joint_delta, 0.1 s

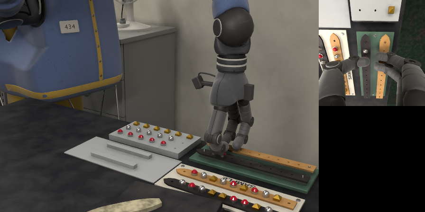R joints 117 22 -126 87 -67 25 54, 874 -144 29, 1 -1 -100, -14 99 -1, 11, tips 0 -17 156, 15 17 161, -15 17 160. Torso joints 444. Base. Camera 1313 -801 396, -66 68 -32, 72 70 0

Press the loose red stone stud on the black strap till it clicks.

R489504495499510493497502t500498502i500500500m500499500
